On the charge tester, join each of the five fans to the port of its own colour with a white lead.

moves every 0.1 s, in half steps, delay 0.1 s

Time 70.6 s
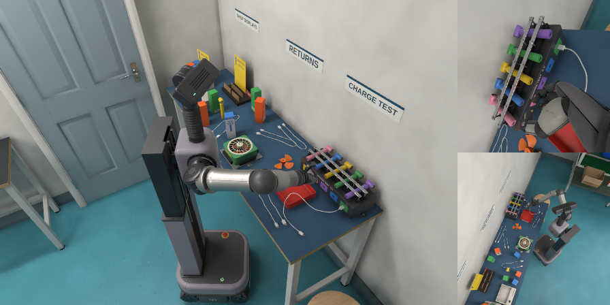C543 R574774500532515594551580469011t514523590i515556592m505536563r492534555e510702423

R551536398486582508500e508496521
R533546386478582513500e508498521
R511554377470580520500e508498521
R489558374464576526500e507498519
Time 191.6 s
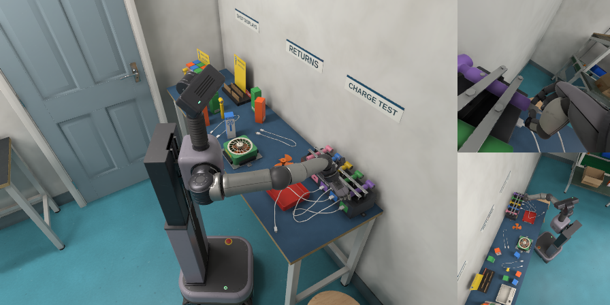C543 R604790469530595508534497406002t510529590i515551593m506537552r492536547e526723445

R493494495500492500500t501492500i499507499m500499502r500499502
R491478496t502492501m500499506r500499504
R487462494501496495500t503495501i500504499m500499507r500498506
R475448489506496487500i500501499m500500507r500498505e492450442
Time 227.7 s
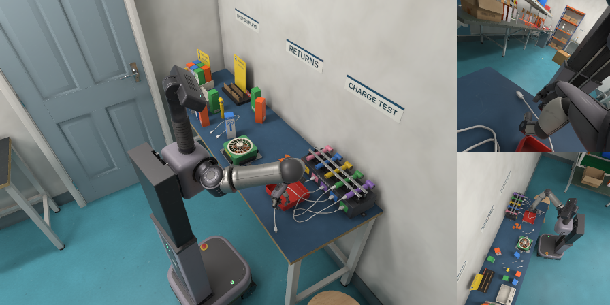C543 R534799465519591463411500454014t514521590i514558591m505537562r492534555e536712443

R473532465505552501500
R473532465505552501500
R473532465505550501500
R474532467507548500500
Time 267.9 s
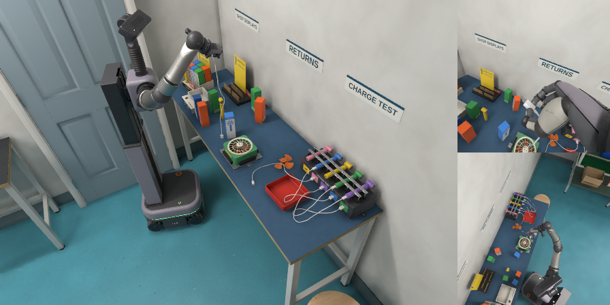C543 R467667585479584550592499539003t515528590i515549592m505538553r492537547e408689549

B512469499
B515463499
B517458499
B520452499
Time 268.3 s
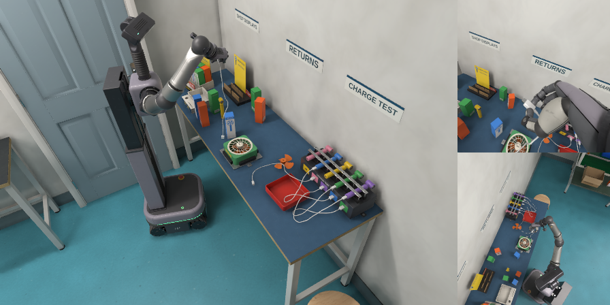C543 R474668572479584550592499539003t515528590i515549592m505538553r492537547e414689538

B521447499
B523442499
B525439499
B527435499
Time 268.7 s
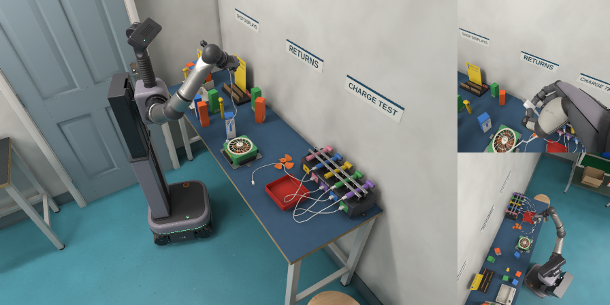C543 R486668550479584550592499539003t515528590i515549592m505538553r492537547e425689518

B527433498
B528430498
B528429498
B529429499
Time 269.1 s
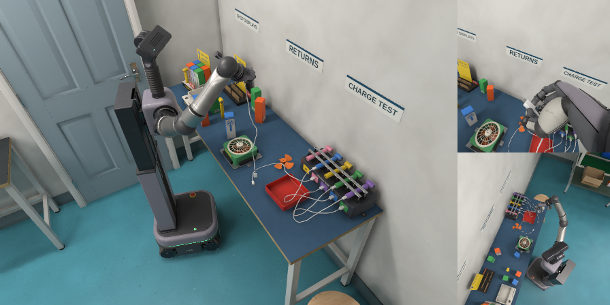C543 R501668524480584550592499538003t515528590i515549592m505538553r492537547e440689492

B528430499
B528430499
B527432498
B527434498
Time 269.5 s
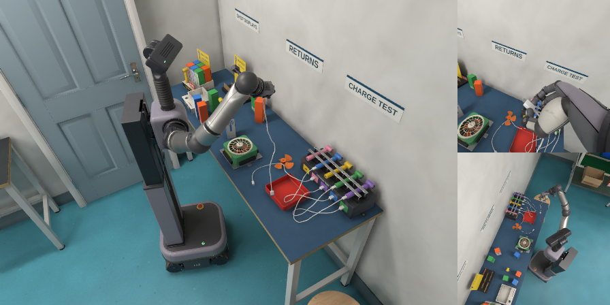C543 R516668496480584550592500538003t515528590i515549592m505538553r492537547e455689465

B526438499
R499498505 B524441499
B522445499
B520450499
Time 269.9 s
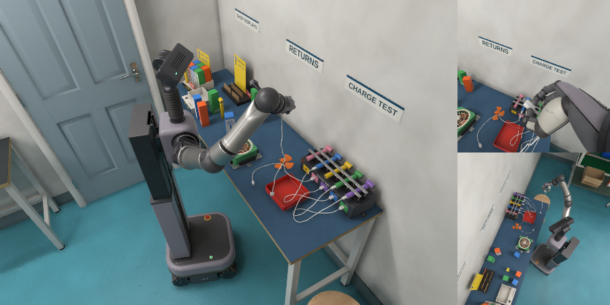C543 R530668472480584550593500538003t515528590i515549592m505538553r492537547e469689440

B518456499
B515462499
B513468499
B510474499
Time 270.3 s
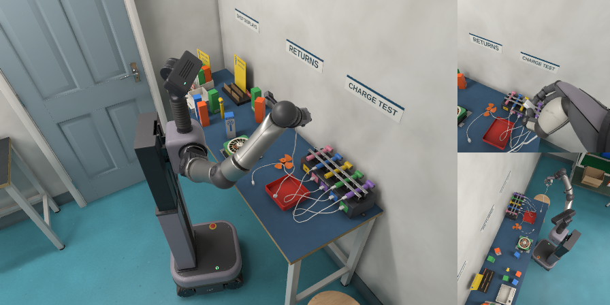C543 R539668455480584551593500537003t515528590i515549592m505538553r492537547e478689422

B508481500
B505488500
hold
hold
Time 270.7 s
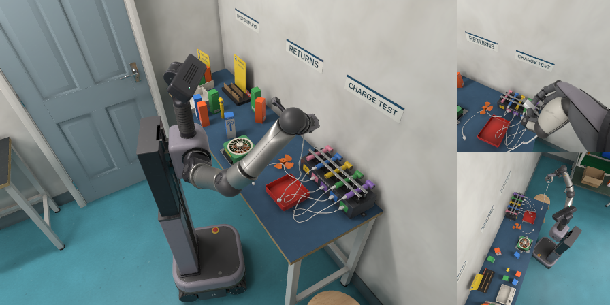C543 R543668448480584551593500537003t515528590i515549592m505538553r492537547e483689414

hold
hold
hold
hold
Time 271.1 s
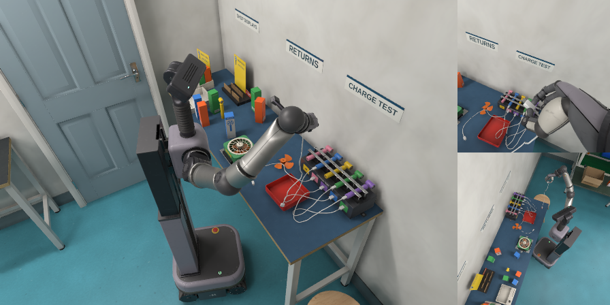C543 R542668449480584550593499537003t515528590i515549592m505538553r492537547e483689414

hold
hold
hold
hold
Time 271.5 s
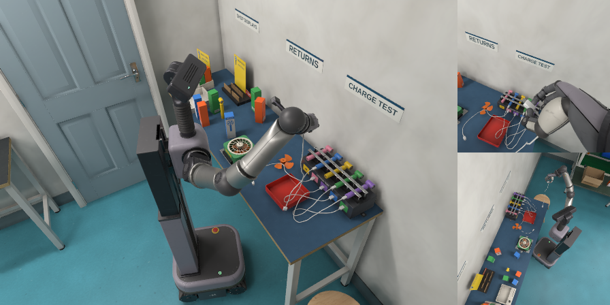C543 R542668448480584551593499537003t515528590i515549592m505538553r492537547e483689414

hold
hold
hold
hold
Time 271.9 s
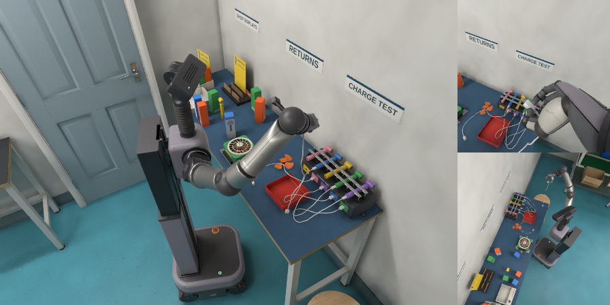C543 R542668448480584551593499537003t515528590i515549592m505538553r492537547e483689414

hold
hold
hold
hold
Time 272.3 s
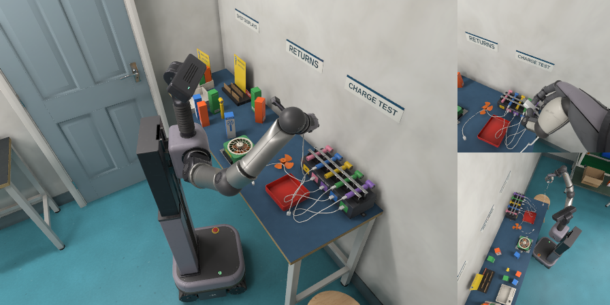C543 R542668448480584551593499537003t515528590i515549592m505538553r492537547e483689414

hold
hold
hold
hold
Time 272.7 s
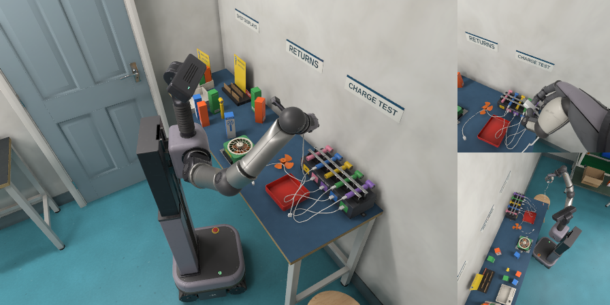C543 R542668448480584551593499537003t515528590i515549592m505538553r492537547e483689414

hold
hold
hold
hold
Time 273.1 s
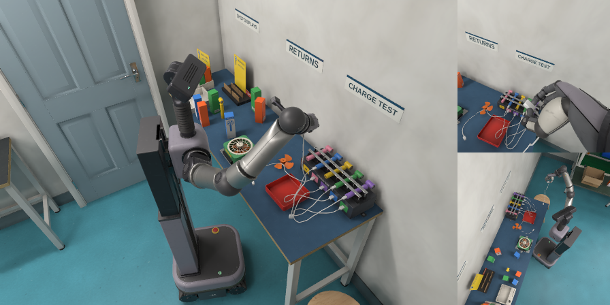C543 R542668448480584551593499537003t515528590i515549592m505538553r492537547e483689414

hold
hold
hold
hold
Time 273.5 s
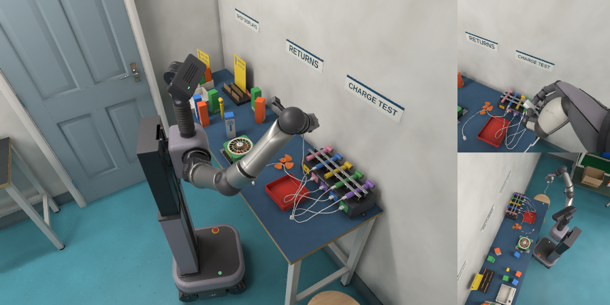C543 R542668448480584551593499537003t515528590i515549592m505538553r492537547e483689414

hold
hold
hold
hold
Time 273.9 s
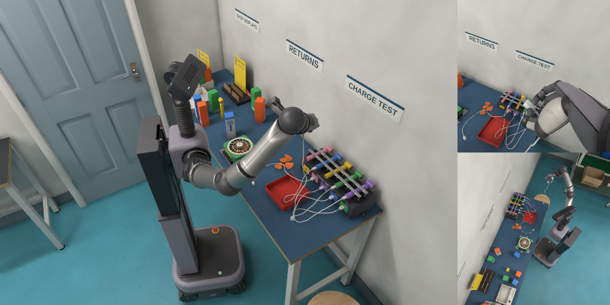C543 R542668448480584551593499537003t515528590i515549592m505538553r492537547e483689414

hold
Rt501504499i501495497
hold
hold
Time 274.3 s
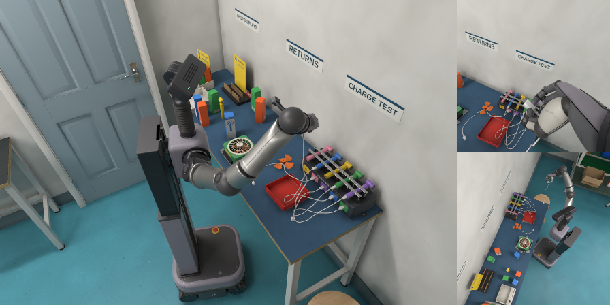C543 R542668448480584551593499537003t515527590i516549592m505538553r492537547e483689414

hold
hold
hold
hold
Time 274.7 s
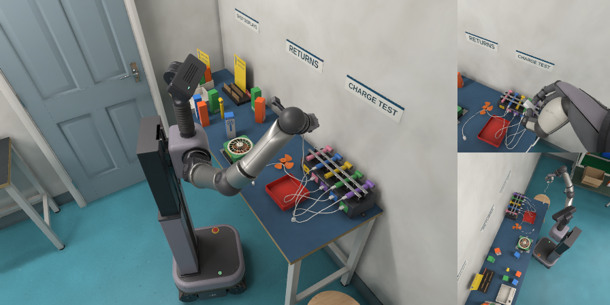C543 R542668448480584551593499537003t515527591i516548591m505538553r492537547e483689414

hold
hold
hold
hold
